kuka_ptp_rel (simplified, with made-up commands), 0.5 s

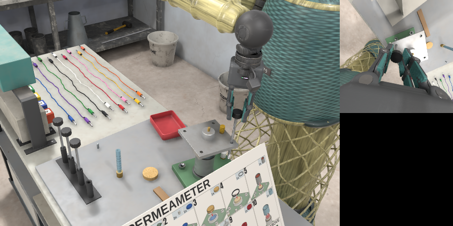R joints 111 9 90 111 -70 -86 -128, 499 212 301, 1 0 -100, 75 -66 1, 26. Torso joints 619. Base. Camera 1047 772 840, -41 -69 -59, -87 49 4

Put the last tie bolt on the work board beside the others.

PTP_REL {A1 9.91, A2 1.36, A3 -0.61, A4 -6.59, A5 10.23, A6 -1.94, A7 34.55}
GRIP(20.9)
